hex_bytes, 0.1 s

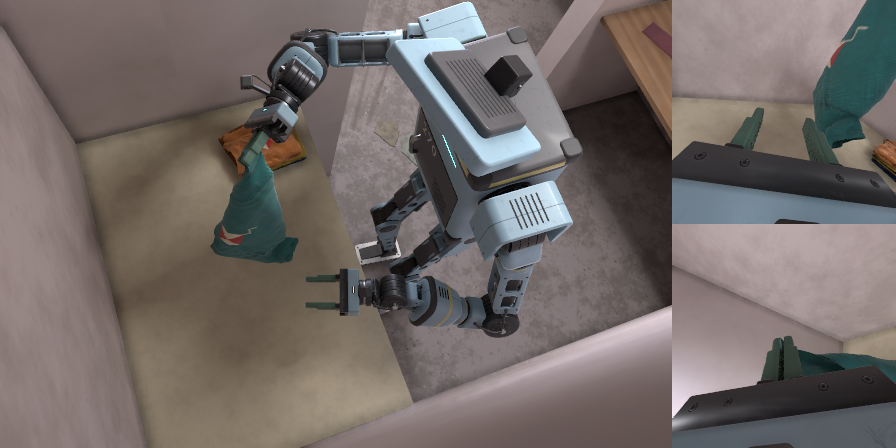R -66 1055 539, -46 3 -89, -54 79 30, 3. L 89 1441 372, -100 9 0, 0 1 100, 55. Base. Camera 1670, 10 93 36, 99 -11 0

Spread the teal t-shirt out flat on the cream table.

81C7EC81880A80172DF578008008008008008007F4800800800
